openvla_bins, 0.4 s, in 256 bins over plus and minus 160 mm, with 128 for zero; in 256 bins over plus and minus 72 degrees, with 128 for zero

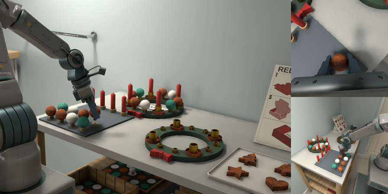R -187 62 1310, 35 88 33, 18 28 -94, 42. Base. Camera 491, 3 -96 -28

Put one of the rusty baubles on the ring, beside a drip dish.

175 118 105 128 123 126 88 128 128 128
